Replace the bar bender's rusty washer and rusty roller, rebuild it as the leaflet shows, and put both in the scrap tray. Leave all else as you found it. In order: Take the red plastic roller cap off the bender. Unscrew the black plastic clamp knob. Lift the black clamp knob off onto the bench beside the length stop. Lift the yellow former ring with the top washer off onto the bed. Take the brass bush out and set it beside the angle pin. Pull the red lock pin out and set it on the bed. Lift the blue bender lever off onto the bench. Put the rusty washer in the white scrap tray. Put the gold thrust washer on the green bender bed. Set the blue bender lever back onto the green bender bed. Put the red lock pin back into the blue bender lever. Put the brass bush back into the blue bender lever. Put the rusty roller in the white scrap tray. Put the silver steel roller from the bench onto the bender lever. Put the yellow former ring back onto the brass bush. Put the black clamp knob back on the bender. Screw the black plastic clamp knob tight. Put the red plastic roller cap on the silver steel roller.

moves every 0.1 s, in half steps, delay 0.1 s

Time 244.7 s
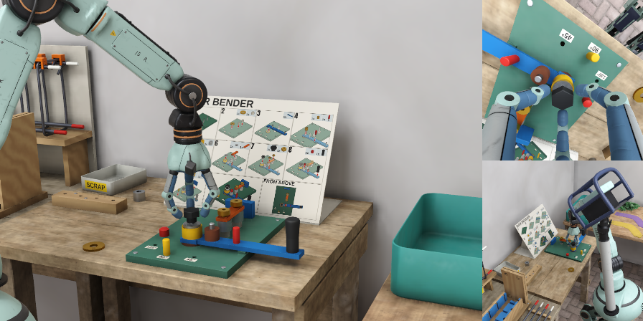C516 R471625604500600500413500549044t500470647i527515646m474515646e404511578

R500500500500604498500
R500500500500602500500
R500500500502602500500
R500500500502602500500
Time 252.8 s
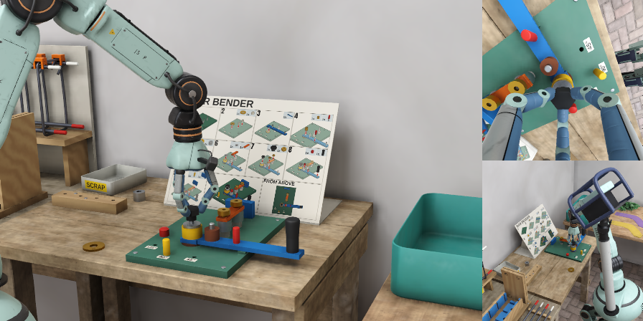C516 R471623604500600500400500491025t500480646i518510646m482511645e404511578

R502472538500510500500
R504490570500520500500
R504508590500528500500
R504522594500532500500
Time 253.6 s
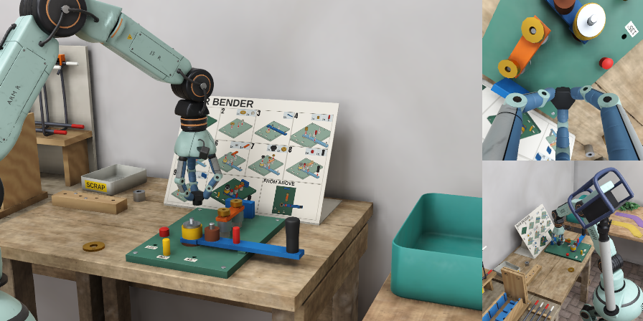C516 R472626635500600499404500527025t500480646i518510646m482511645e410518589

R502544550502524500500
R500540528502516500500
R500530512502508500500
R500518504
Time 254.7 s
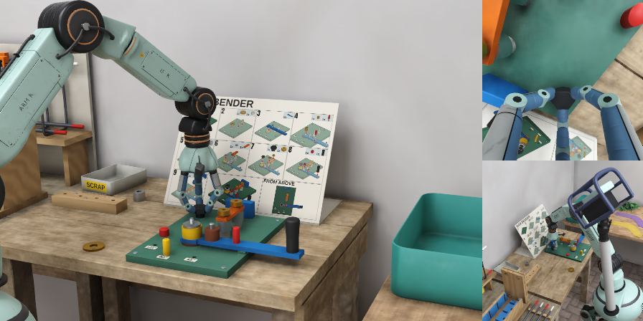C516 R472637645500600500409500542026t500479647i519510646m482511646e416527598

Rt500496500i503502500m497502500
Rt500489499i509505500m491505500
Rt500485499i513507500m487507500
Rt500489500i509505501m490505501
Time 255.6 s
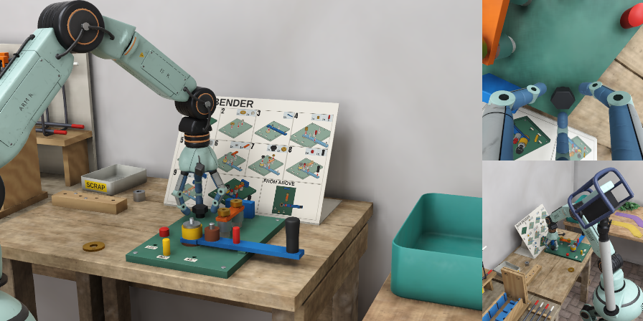C516 R472637645500600500409500542056t500464647i531518647m469518647e416527598

R500476492500508500500
R500462476500520500500
R498456454500534500500
R496456430500546500500
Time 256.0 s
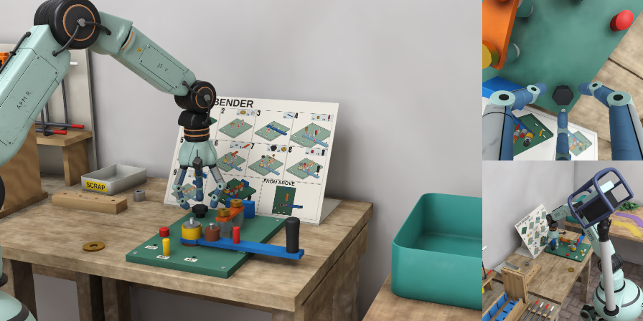C516 R472632643500600500412500548056t500464647i531518647m469518647e414524595

R494460412500552500500
R494464404498554500500
R496472402498552500500
R496480402498552500500
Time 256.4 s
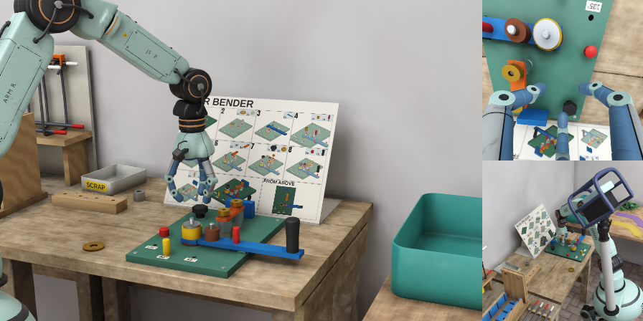C516 R471623625500600501436500577056t500464647i531518647m469518647e407515585

R496500414498542502500
R496534434500524502500
R498556458500512500500
R500562482
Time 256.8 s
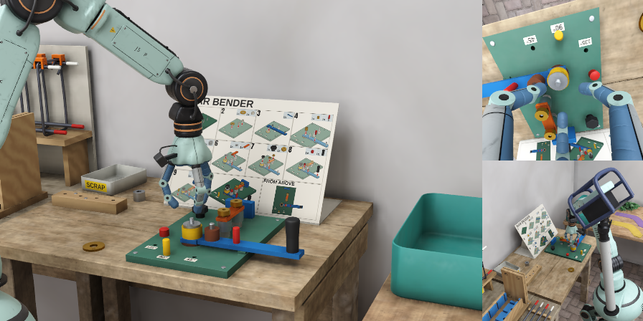C516 R471622608500600501461499592056t500464647i531518647m469518647e404511578

R500548498498500500500
R500534502
R500520500
hold
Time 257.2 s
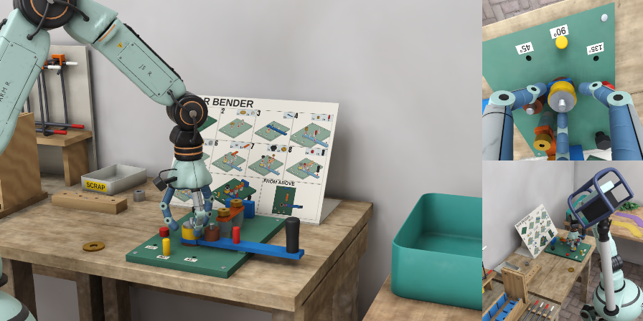C516 R471634604500600500464500593056t500464647i531518647m469518647e409514580

hold
hold
Rt500505500i495497500m505497500
hold
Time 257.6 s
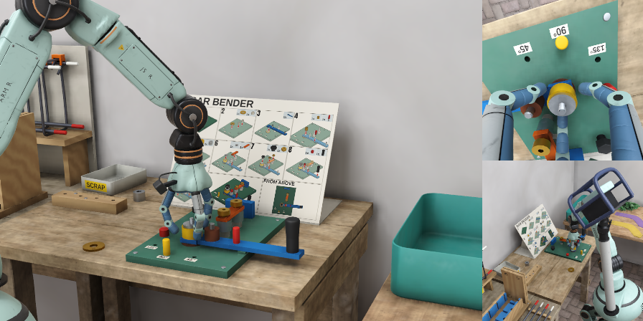C516 R470635604500600500464500593056t500464647i531518647m469518647e410514581

Rt500505500i495497500m505497500
Rt500505500i495497500m505497500
Rt500505500i495497500m505497500
Rt500505500i495497500m505497500
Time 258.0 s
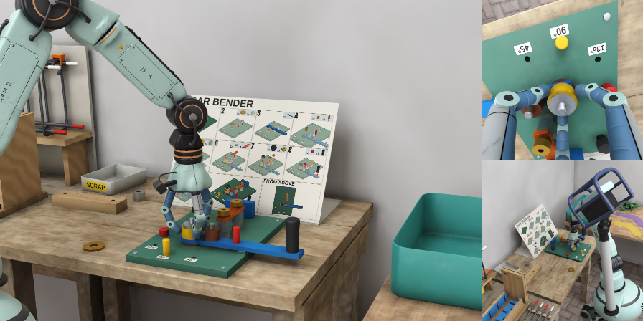C516 R471635604500600500464500593042t500471646i525514647m475514647e410514581

Rt500499500i498499500m501500500
Rt500506498i491495496m509495496
Rt500513495i483490492m517490492
Rt500519493i477487488m523487488
R500496500
R500488500t500517493i479488489
R500476500
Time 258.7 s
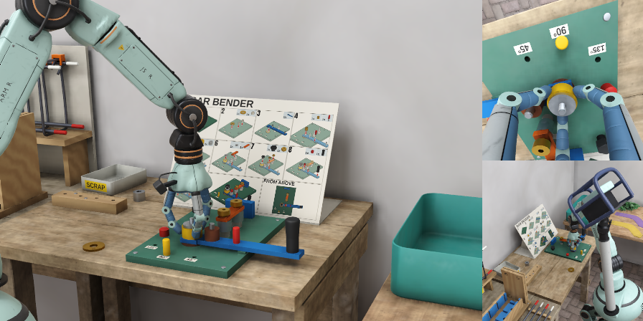C516 R470635604500600500464500593036t500473646i522513646m477513646e410514581

R500464500
R500452500
R500444500
R496452514500506500500
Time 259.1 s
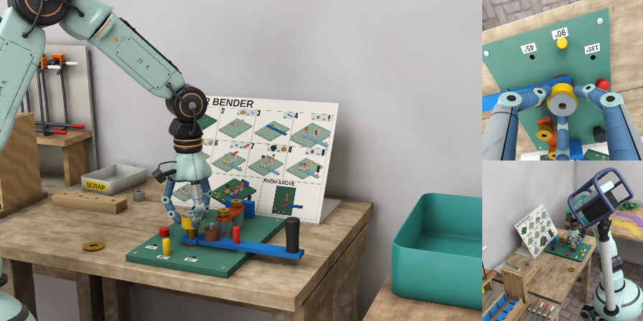C516 R471628604500600500464500593036t500473646i522513646m477513646e406512579

R492476538500516500500
R490504562500526500500
R486528576500534500500
R486544580500540500500
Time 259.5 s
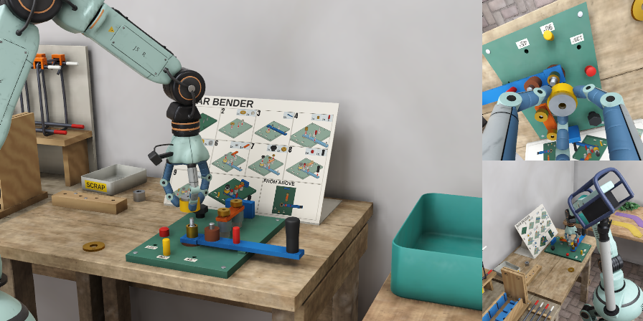C516 R469623612500600500475500597036t500473646i522513646m477513646e403511580

R486552576502542500500
R488552560502536500500
R492546538502528500500
R498534518502518498500
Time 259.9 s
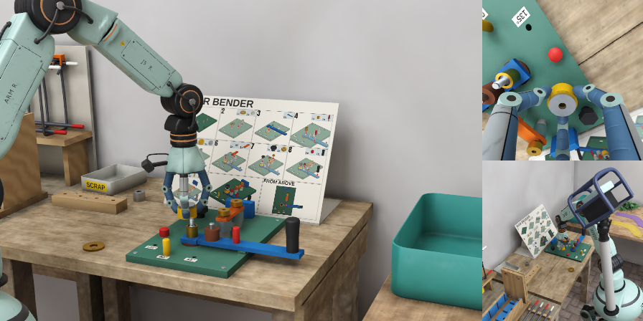C516 R466634628500600500504500600036t500473646i522513646m477513646e409517588

R498524506
R500512500500502500500
hold
hold
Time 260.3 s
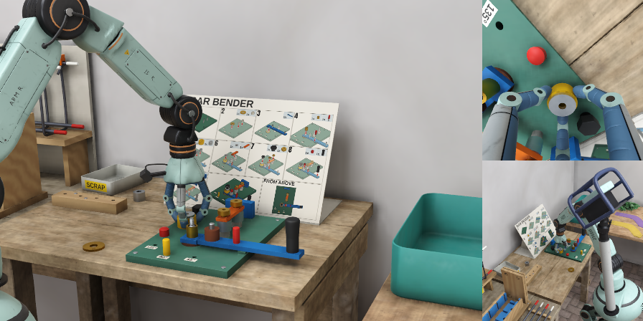C516 R465639630500600500512500599036t500473646i522513646m477513646e411520591

hold
R500500500t500508497i489493495m511493495
Rt500499500i499500500m501500500
Rt500498500i502501500m498501500
Rt500496500i503502500m497502500
Rt500494500i507504500m494504500
Rt500493500m494503500
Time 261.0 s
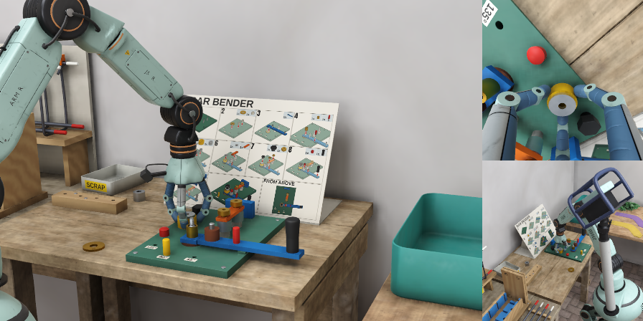C516 R466639630500600500512500599041t500471646i525514647m475515647e411520591

Rt500497500m496502500
Ri501501500
R500496500
R500488500
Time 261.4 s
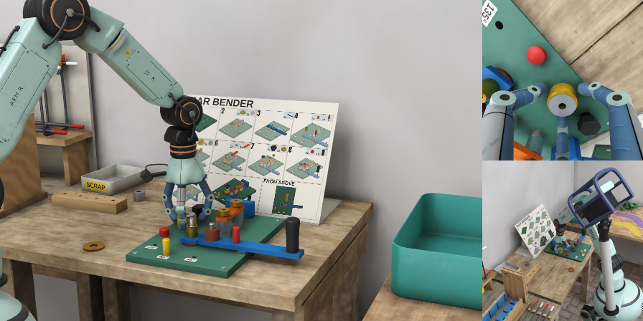C516 R466639630500600500512500599053t500465646i530517647m470517647e411520591

R500476496500504500500
R500464492500510500500
R502460482500528500500
R506466470500556500500
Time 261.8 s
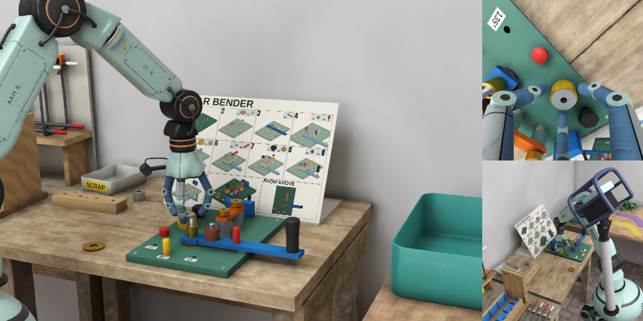C516 R466634629500600500516500599053t500466646i530517647m470517647e409518589

R508474460500578500500
R510478456500588500500
R508482454500592500500
R508486452500594500500
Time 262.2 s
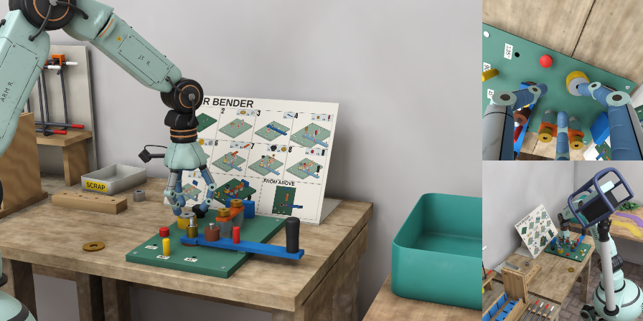C516 R467628621500600500563500578053t500466646i530517647m470517647e406514584

R508488452500592500500
R508490452500594500500
R510498454500584500500
R508510458500564500500
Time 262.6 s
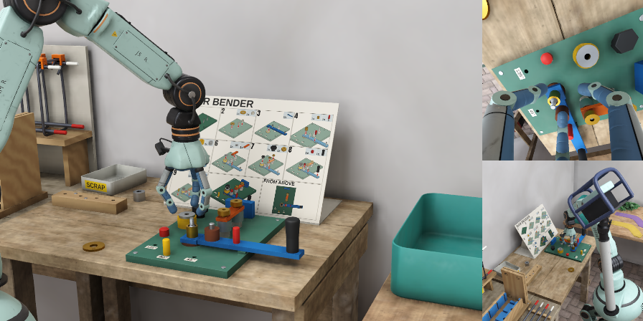C516 R469625611500600500599500517053t500466646i530517647m470517647e405512580

R506526468500540500500
R502542486498516500500
R500544498
R502534502500500498500
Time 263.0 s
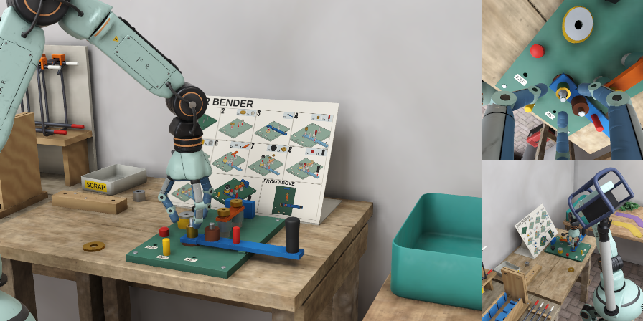C516 R470629604500600501599500485053t500466646i530517647m470517647e407513579

R500518500
R498508498
R500502500
hold
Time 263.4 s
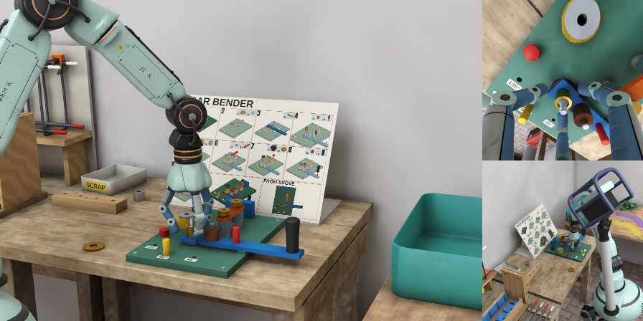C516 R470635604500600500599500484053t500466646i530517647m470517647e409514581

hold
Rt500505500i495497500m505497500
hold
hold
Rt500505500i495497500m505497500
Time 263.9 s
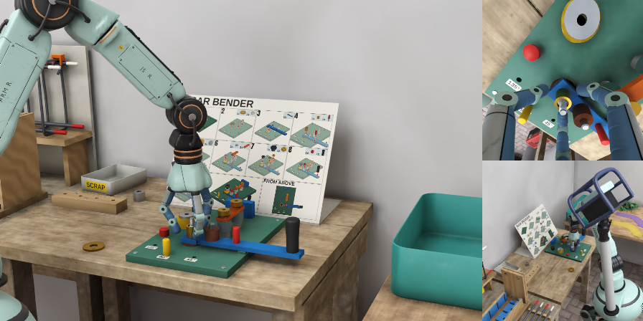C516 R471635604500600500599500484046t500469646i527516647m473516647e409514581

Rt500505500i495497500m505497500
Ri495497500m505497500
Rt500505500i495497500m505497500
Rt500504500i495497500m505497500
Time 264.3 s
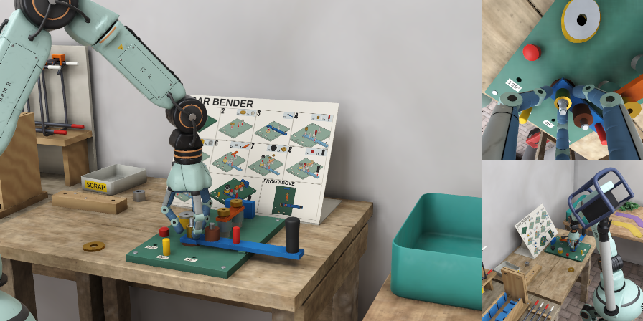C516 R471635604500600500599500484034t500475646i522513647m478513647e409514581

Rt500504500i495497500m505497500
Rt500505500i495497500m505497500
Ri495497500m505497500
Rt500505500i499499499m501500499
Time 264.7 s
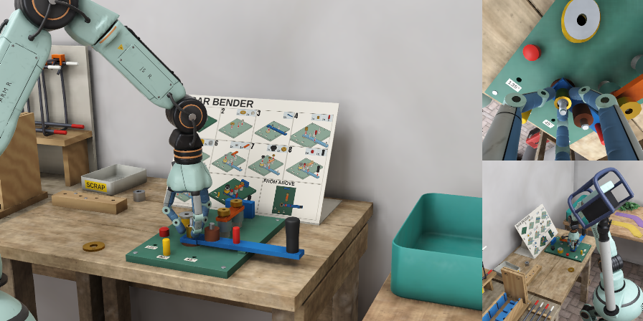C516 R471635604500600500599500484023t500479646i517510647m483510647e409514581

Rt500503499i495497497m505497497
Rt500509495i486492492m514492492
Rt500514492i479488487m521488487
Rt500516491i477487486m523487486
